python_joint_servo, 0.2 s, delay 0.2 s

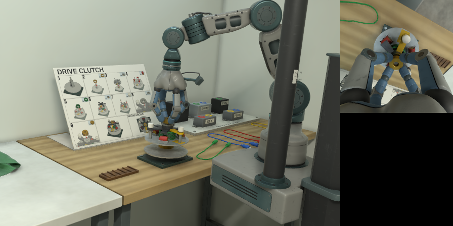R joints 49 -102 16 99 0 65 -29, 399 183 968, 0 0 -100, 15 99 0, 27, tips 0 -24 156, 23 0 157, 0 22 157, -23 0 157. Torso joints 564. Base. Camera -763 976 1315, 80 -55 -23, -55 -83 7
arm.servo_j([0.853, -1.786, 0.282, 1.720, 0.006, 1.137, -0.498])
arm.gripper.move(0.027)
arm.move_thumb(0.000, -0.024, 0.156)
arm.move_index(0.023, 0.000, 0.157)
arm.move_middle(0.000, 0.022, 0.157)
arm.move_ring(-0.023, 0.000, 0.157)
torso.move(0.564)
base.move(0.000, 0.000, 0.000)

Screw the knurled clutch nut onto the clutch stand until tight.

arm.servo_j([0.903, -1.830, 0.304, 1.682, 0.008, 1.156, 0.415])
arm.gripper.move(0.013)
arm.move_thumb(0.000, -0.009, 0.150)
arm.move_index(-0.001, 0.000, 0.144)
arm.move_middle(0.000, 0.000, 0.145)
arm.move_ring(0.000, 0.000, 0.145)
